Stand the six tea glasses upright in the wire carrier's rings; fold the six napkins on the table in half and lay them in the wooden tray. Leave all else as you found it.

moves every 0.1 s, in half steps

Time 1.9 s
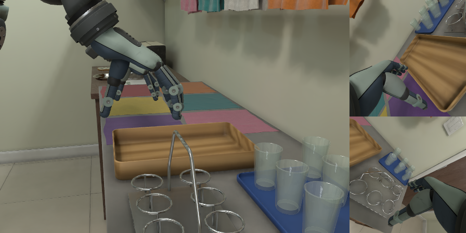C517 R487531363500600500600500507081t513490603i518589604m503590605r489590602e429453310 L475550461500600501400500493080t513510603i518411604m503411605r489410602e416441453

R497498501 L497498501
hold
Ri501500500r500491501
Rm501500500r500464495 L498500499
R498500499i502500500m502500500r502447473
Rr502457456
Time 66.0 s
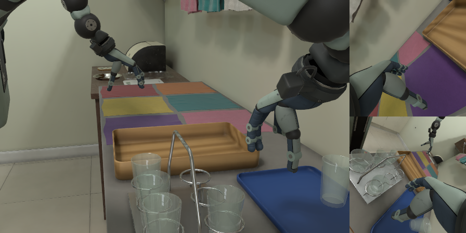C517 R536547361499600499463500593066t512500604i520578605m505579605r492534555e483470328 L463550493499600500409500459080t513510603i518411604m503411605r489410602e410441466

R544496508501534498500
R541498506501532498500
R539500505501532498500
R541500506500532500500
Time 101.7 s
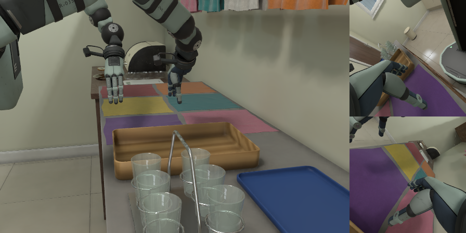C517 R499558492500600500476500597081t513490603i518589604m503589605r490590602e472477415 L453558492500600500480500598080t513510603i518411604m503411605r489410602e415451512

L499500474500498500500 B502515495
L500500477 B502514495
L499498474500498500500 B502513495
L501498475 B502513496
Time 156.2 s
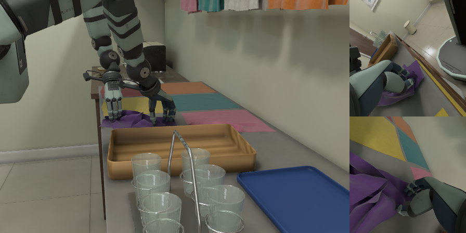C517 R487580502500600500565500576036t512515604i518563605m503564605r490565602e465480435 L447581514499600501473499596000t515461601i516449605m503463605r491465600e425467536

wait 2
Rt500503500i500497500m500497500r500497500
Rt500504500i500496500m500495500r500495500
Rt500504500i500496500m500495500
Rt500504500i500496500m500495500r500495500
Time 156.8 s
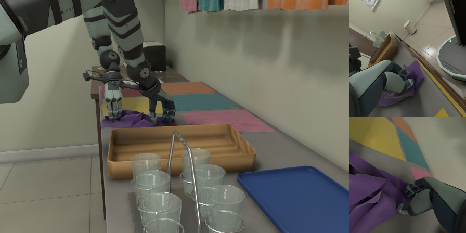C517 R487580502500600500565500576028t513519604i518559605m503559605r490560602e465480435 L447581514499600501473499596000t515461601i516449605m503463605r491465600e425467536

Rt500504500i500496500m500495500r500496500
Ri500496500m500495500r500496500
Rt500504500i500496500m500495500r500496500
Ri500496500m500495500r500496500
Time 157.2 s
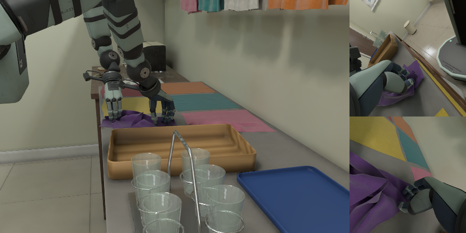C517 R487580502500600500565500576018t513523604i518555605m503553605r490555602e465480435 L447581514499600501473499596000t515461601i516449605m503463605r491465600e425467536

Rt500504500i500496500m500495500r500496500
Rt500504500i500496500m500495500r500496500
Rt500504500i500496500m500495500r500496500
Rt500504500i500496500m500495500r500495500
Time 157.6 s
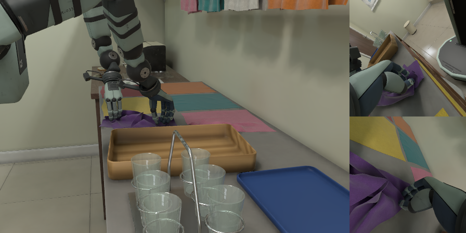C517 R487580502500600500565500576008t513527604i518550605m503546605r490550602e465480435 L447581514499600501473499596000t515461601i516449605m503463605r491465600e425467536

Rt500504500i500496500m500495500r500495500
Rt500504500i500496500m500495500r500495500
Rt500504500i500496500m500495500r500495500
Rt500504500i500495500m500495500r500495500
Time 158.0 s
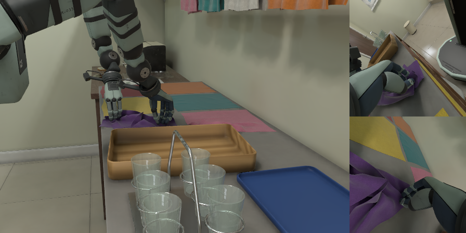C517 R487580502500600500565500576000t513531605i518545605m503541606r490544602e465480435 L447581514499600501473499596000t515461601i516449605m503463605r491465600e425467536

R499502497t500504500i500495500r500495500
Rt500506500i499494499r500495500
R497502498t500507499i499494498
R497502498t500509499
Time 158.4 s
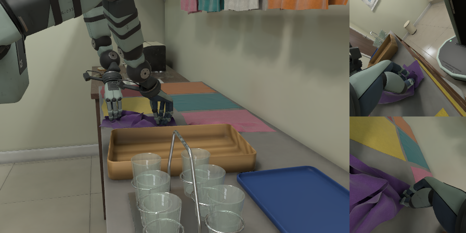C517 R487580502500600500565500576000t512532606i518543606m503539606r489538602e465480435 L447581514499600501473499596000t515461601i516449605m503463605r491465600e425467536

Rt501511497i499495498m500497498
Rt502521491i499489495m501494496
Rt504531484i498482492m502490494
Rt505531482i497480490
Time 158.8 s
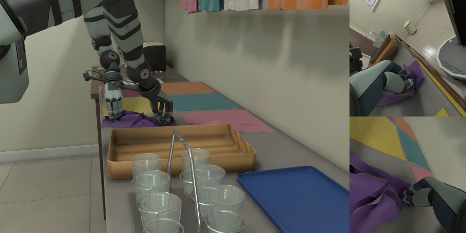C517 R487581502500600500565500576000t512542603i518539604m503537605r490538602e465481435 L447581514499600501473499596000t515461601i516449605m503463605r491465600e425467536

R499500497t504525485m501491495
Rm502492495
hold
hold
hold
hold
R498498499
hold
hold
hold
hold
hold
Rt505522487
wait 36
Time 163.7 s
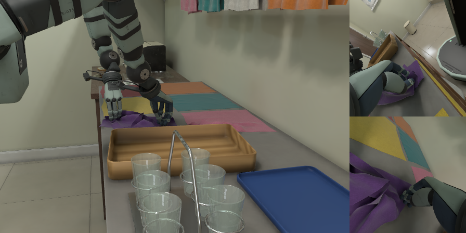C517 R487581503500600500565500576000t512544602i518539604m503537605r490538602e465481435 L447581514499600501473499596000t515461601i516449605m503463605r491465600e425467536

R498494499500496500500 L499496497
R500490500500492500500 L499492495
R501484503500488500500 L500488493
R501478505500484500500 L501486491500502500500
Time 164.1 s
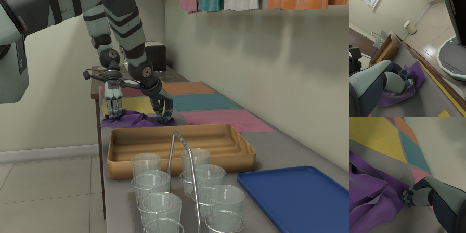C517 R487579503500600500559500580000t512544602i518539604m503537605r490538602e465480434 L447579513499600501473499596000t515461601i516449605m503463605r491465600e425466536

R502474508500478500500 L502482489498504499500
R502472513500474500500 L501478487499504497500
R502470515500472500500t501493503i499503501m500504500r500504500 L501478487501504498500
R505470515500470500500t500492502i500503501 L501478487500504500500
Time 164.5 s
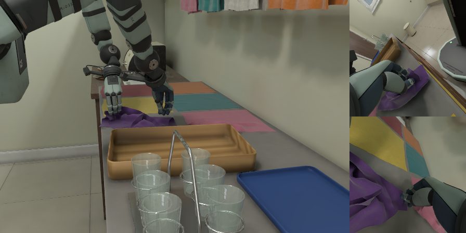C517 R488573507500600500543500590000t512543602i518541605m503539605r490540602e465477432 L448575511500600500476500597000t515461601i516449605m503463605r491465600e423463534

R505472515500468500500i501502501 L501476487500504500500
R504474516500468500500t499494501 L501476487500504500500
R505478515500472500500t499496500i501499500 L500478488
R504482512500476500500t498495500i501500500 L499482490500502500500
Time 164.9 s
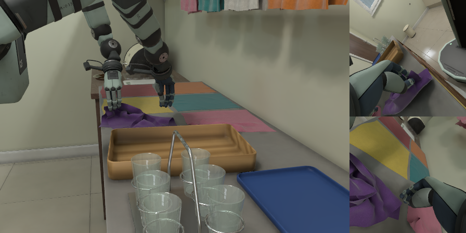C517 R489568510500600500524500597000t512543601i520542605m503539604r490542602e466477432 L448571509500600500478500598000t515461601i516449605m503463605r491465600e422459531

R502488508500482500500t498496500 L501488491
R500492504500488500500t498497500 L500492493
R499494502502494501500
L499496497500502500500
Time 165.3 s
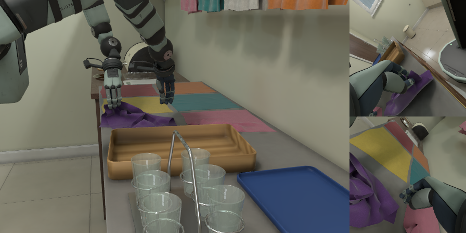C517 R490566512500600500514500599000t512542600i520541605m503539604r490542602e466478432 L448569508500600500479500598000t515461601i516449605m503463605r491465600e421458530

Rt497497500i501501500m499502501
hold
Rt497496500 L498500499
R498500496500504500500t497489502i502507502m499508502r499507501 L497502501
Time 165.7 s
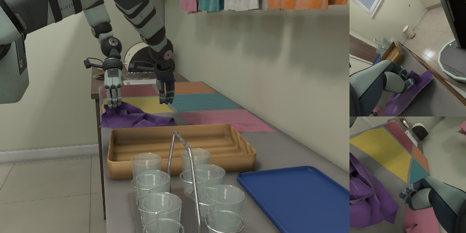C517 R490566512500600500514500599000t512542599i521541605m503539604r489542602e466478432 L448569508500600500479500598000t515461601i516449605m503463605r491465600e421458530

R497502493500508500500t496476503i502518503m499519503r500515501 L496506502
R495504490500514500500t496469502i501525503m499527502r500523500 L497512505
R494506487500518500500t499476501i499520501m500517500r501517499 L498518508
R493506484501524498500t501487500i498512499m501512499 L497522510
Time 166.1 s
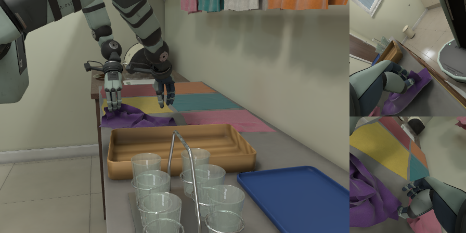C517 R489568510500600500525500597040t509512602i522566608m502564606r490564602e466477432 L448572510500600500479500598000t515461601i516449605m503463605r491465600e422460531

R493508481501530498500t502495501i498507499r500506499 L497524512
R491512480500532500500i498502499 L495522511
R491514480500532500500t501500501i498500499m501501500r500502500 L496518507
R491516480500532500500t501501501 L497512505
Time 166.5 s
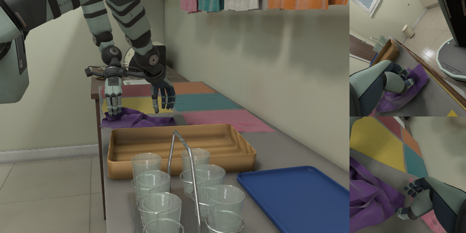C517 R488571506500600500548500588046t510510603i519569607m503568606r490568602e464475432 L447577512500600500479500598000t515461601i516449605m503463605r491465600e424464534

R490518482500532500500t501501501i499499499 L498508503
R492522483500528500500 L499506502
R492526486500522500500t501500500 L500506500
R495526490500514500500t502501500i499500499e508524507
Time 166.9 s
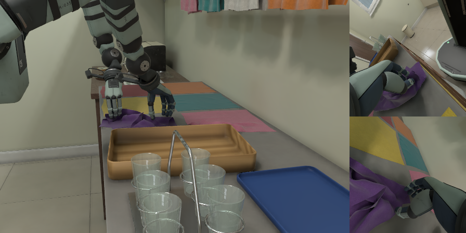C517 R486575503500600500562500578045t511510604i519568606m503568606r490568602e463476435 L447579513500600500479500598000t515461601i516449605m503463605r491465600e425466535

R497522493e513528501 L498502499
R499516497e514524497
R498512496e513520498
Re508514498
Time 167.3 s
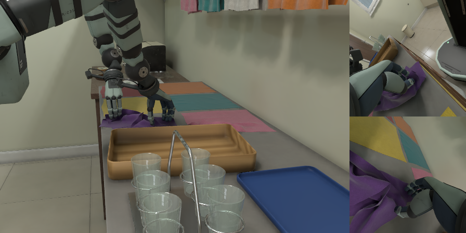C517 R486580503500600500564500577044t513511604i518568605m503568606r490568602e466481434 L447579513500600500479500598000t515461601i516449605m503463605r491465600e425466535

R498500499
hold
hold
hold
R499500497
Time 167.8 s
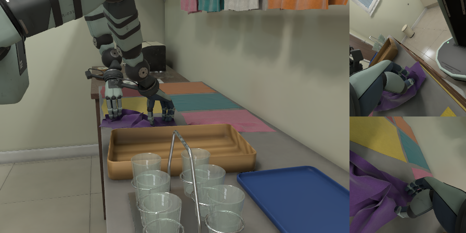C517 R486580503500600500564500577044t513511604i518568605m503568606r490568602e466481434 L447579513500600500479500598000t515461601i516449605m503463605r491465600e425466535

R499504497
R499504497
R498504499
R498504499
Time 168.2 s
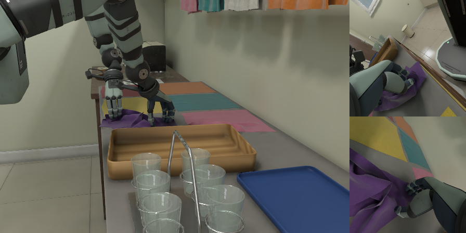C517 R486581503500600500564500577044t513511604i518568605m503568606r490568602e466482434 L447579513500600500479500598000t515461601i516449605m503463605r491465600e425466535

R499504497
R498504496
R498506496
R498506496
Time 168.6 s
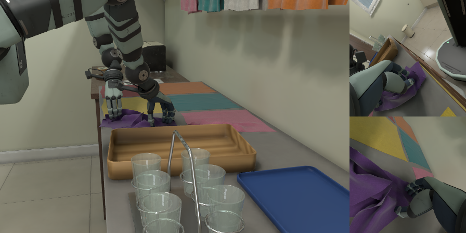C517 R486581503500600500564500577044t513511604i518568605m503568605r490568602e466483434 L447579513500600500479500598000t515461601i516449605m503463605r491465600e425466535

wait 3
R498506496
hold
Rt499500500
Rt499500501
hold
hold
R498506496t500504500i500496500m500497500r500497500
R498504496i500495500m500495500r500495500
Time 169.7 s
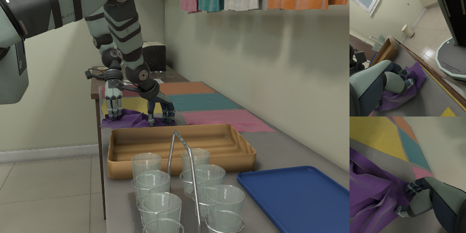C517 R486581503500600500564500577044t513511605i518568605m503567605r490568602e466483435 L447579513500600500479500598000t515461601i516449605m503463605r491465600e425466535

Rr500495500
Rt500505499i500496500m500495500r500495500
Ri500496500m500495500r500495500
Rt500505500i500496500m500495500r500495500
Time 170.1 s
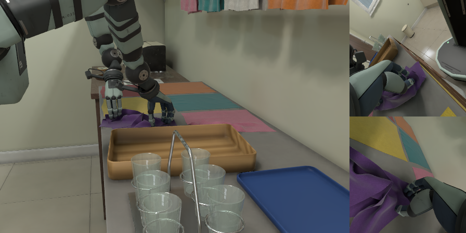C517 R486581503500600500564500577035t513514604i518562605m503562605r490561602e466483435 L447579513500600500479500598000t515461601i516449605m503463605r491465600e425466535

Rt500504500i500496500m500495500r500495500
Rt500504500i500496500m500495500r500495500
Rt500505500i500496500m500495500r500495500
R498506496t500505500i500496500m500495500r500495500
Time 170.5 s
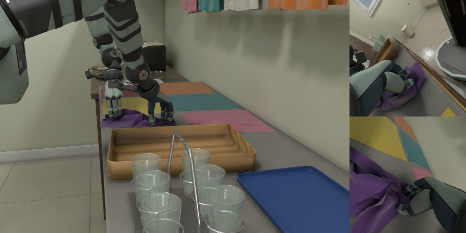C517 R486581503500600500564500577029t513517605i518558605m503557605r490555602e466483435 L447579513500600500479500598000t515461601i516449605m503463605r491465600e425466535

Rt500505500i500495500m500495500r500495500
R498504496t500506500i500495500m500495500r500495500
Rt500507500i500495500m500495500r500495500
Rt500507500i500495500m500495500r500495500
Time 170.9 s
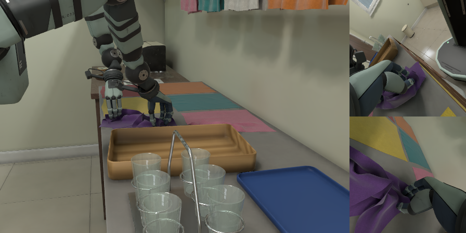C517 R486581503500600500564500577020t513520605i518553605m503551605r490548602e466483435 L447579513500600500479500598000t515461601i516449605m503463605r491465600e425466535

Rt500508499i500494500m500495500r500495500
Rt500509499i500494500m500495500r500495500
Rt500509499i500494500m500495500r500495500
R498504496498500499500i500493500m500495500r500495500
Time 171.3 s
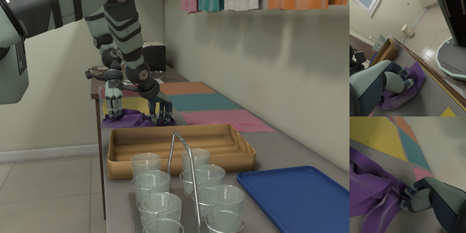C517 R486581503500600500564500577008t513526605i518548606m503546605r490543602e466483435 L447579513500600500479500598000t515461601i516449605m503463605r491465600e425466535

Rt500505500i500493499m500495500r500496500
Rt500505500i500492498m500495500
R496506495t500505500m500496500
Ri499496498m500498499
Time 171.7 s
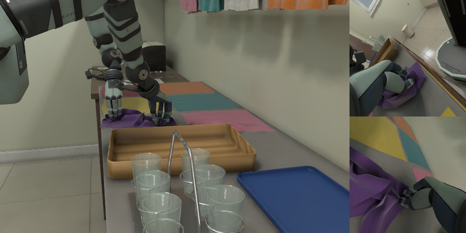C517 R486581503501600500564499576000t512530606i519542606m503541606r490539602e466482435 L447579513500600500479500598000t515461601i516449605m503463605r491465600e425466535

Rt501515495i498490496m501494497
Rt503526488i497484492m501491495
R496506495t505534482i497480489m501488493
Rm502488494
R497504493t505532483i497481490r501496498
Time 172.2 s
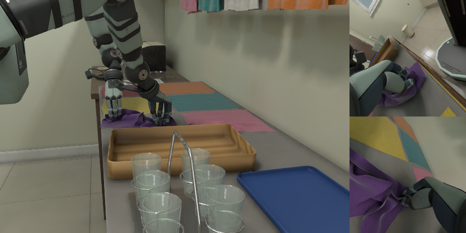C517 R486581503501600500564500576000t512533605i518540605m503540606r490539602e466483435 L447579513500600500479500598000t515461601i516449605m503463605r491465600e425466535

hold
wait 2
R498506496
hold
hold
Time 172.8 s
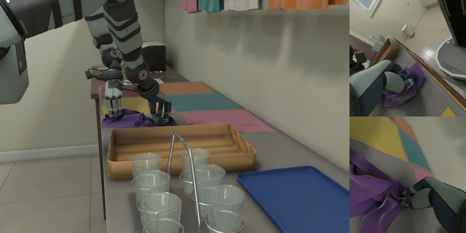C517 R486581503501600500564500577000t512532605i518540605m503539606r491535601e466482435 L447579513500600500479500598000t515461601i516449605m503463605r491465600e425466535

hold
hold
hold
R496504495
hold
hold
hold
hold
R498506496
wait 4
R498500496500498500500 L499496497
R498494496500496500500 L500492496
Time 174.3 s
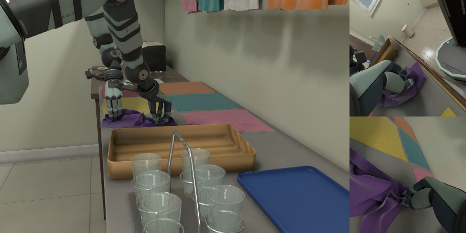C517 R486581503501600500564500577000t512532605i518540605m503539606r491535601e466482435 L447579513500600500479500598000t515461601i516449605m503463605r491465600e425466535

R499488497501492503500 L500488493
R503478499502488501500 L498484492
R504470500500484500500 L499478490502500501500
R505468503500480500500 L500476488
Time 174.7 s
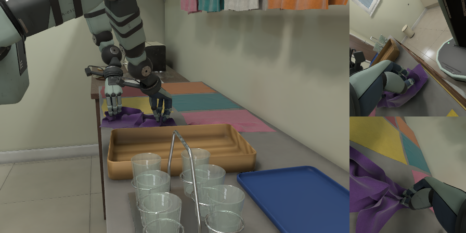C517 R487577503500600500557500582000t512532605i518540605m502539606r491535601e466480432 L448576512500600500479500598000t515461601i516449605m503463605r491465600e424463533

R509468505502478501500 L501474487
R511466505502474501500 L501472487
R511468505500472500500 L501470487
R513468506500470500500 L501470487
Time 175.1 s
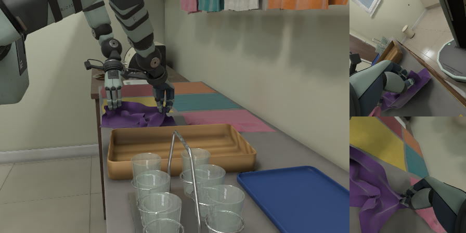C517 R489571505500600500541500591000t512533605i518540605m502539606r491535601e467477429 L448570510500600501479499598000t515461601i516449605m503463605r491465600e421458530

R513468506500470500500 L501472487
R513470506500470500500 L500472484
R513470506502468501500 L500470484
R513470506502468501500 L500470484
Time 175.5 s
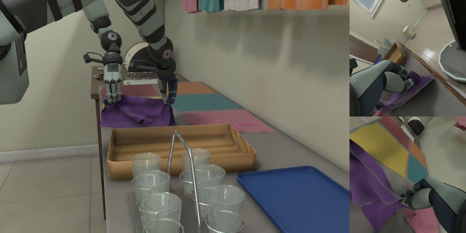C517 R492565507500600500522500598000t511533605i518540605m502539606r491535601e468476427 L449565507500600500479500598000t515461601i516449605m503463605r491465600e418454527

R514470504500472500500 L502468485
R512468503500474500500 L502468485
R510468503500476500500 L499468486
R509468501500480500500 L499468486
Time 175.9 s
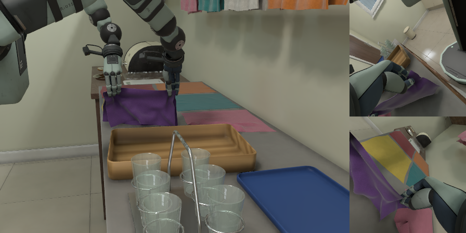C517 R495558508500600500499500600000t511533605i518540605m502539606r491535601e468477426 L449557504500600500479500598000t515461601i516449605m503463605r491465600e414449524

R507468500500484500500 L499468486
R507466497500486500500 L499468486
R505466496500486500500 L499468486
R508466495502488501500 L499468486
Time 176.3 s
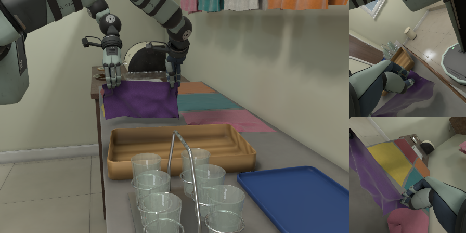C517 R496551508500600500487500599000t512533605i518540605m502540606r491535601e468476426 L450550501500600500479500598000t515461601i516449605m503463605r490464600e409446521

R506472494502490501500 L500472488
R505476496500492500500 L499478490
R504482498501494498500 L498484492
R504486498501496498500 L497488493
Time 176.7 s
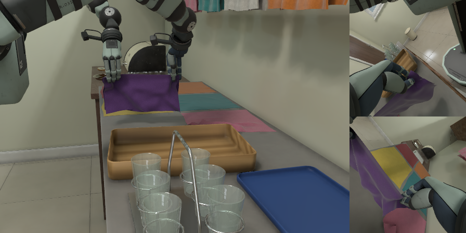C517 R497546508499600500480500598000t512533605i518540605m502540606r491535601e468475426 L451545500500600500479500598000t515461601i516449605m503463605r490464601e406443520

L496492495
hold
hold
hold
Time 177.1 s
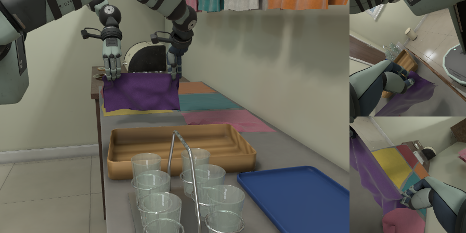C517 R497545508499600500479500598000t512533605i518540605m502540606r491535601e468475426 L451544499500600500479500598000t515461601i516449605m503463605r490464601e405443519

hold
hold
hold
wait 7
L497500498
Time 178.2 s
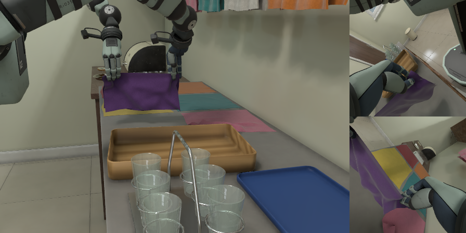C517 R497545508499600500479500598000t512533605i518540605m502540606r491535601e468475426 L451544499500600500479500598000t515461601i516449605m503463605r490464601e405443519

R507498492 L503500495
R514496488500502500500 L509498489499502502500
R523494481500504500500 L519498484
R530494474 L527496479502502501500
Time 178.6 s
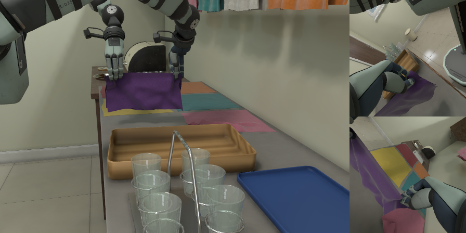C517 R500545506499600500480500598000t512533604i518540605m502540606r491535601e468475425 L453544498500600500480500598000t515461601i516449605m503463605r490464601e407444519

R535494465500504500500 L534496474502504501500
R540492461500506500500 L542494469500504500500
R543490460 L545494469498504499500
R541490459501504498500 L545494469500504500500
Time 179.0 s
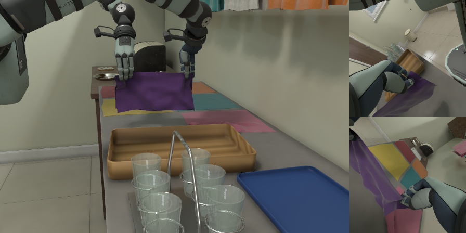C517 R509543499499600500483500599000t512533604i518540605m502540606r491535601e471476421 L462543492499600500483500599000t515461601i516449605m503463605r490464600e413446517

R538492457498504499500 L542494465500504500500
R533492454498504499500 L538494460
R523496451 L528496454498502499500
R519496446500502500500 L520498449
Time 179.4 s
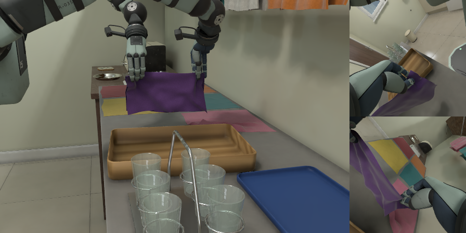C517 R516542490500600500485500599000t512533604i518540605m502540606r491535601e472475415 L471542484499600500485500599000t515461601i516449605m503463605r491465600e419449514

R511498443 L513500445
R507498443 L507502443
R505500442 L504502444
R504506444 L504504447
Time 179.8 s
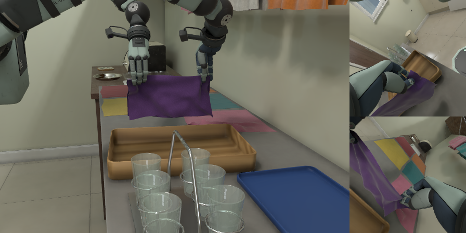C517 R519542477500600500486500599000t512533604i518540605m502540606r491535601e473473407 L474542472499600500486500599000t515461601i516449605m503463605r491465600e422450509

R504518451 L504518451
R504530458 L504530458500500500500
R502536471 L502534471
R500534481 L499532483
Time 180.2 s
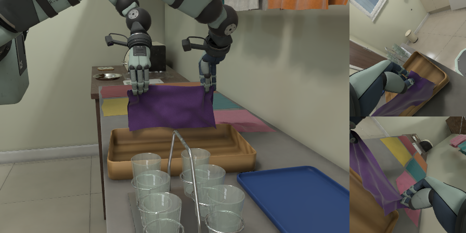C517 R520548468500600500486500599000t512533604i518540605m502540606r491535601e474473401 L475548463499600500486500599000t515461601i516449605m503463605r491465600e426453503

R497526489 L497526489
R499516495 L497518493
R498508496 L498510496
hold
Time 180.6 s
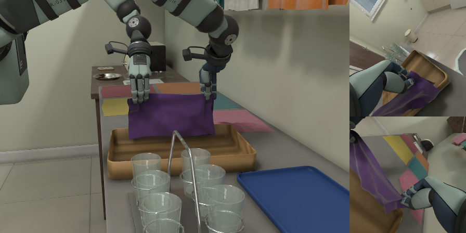C517 R520552467500600500486500599000t512533604i518540605m502540606r491535601e475475401 L475552462499600500486500599000t515461601i516449605m503463605r491465600e429455502

hold
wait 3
R496498502 L498498503
hold
hold
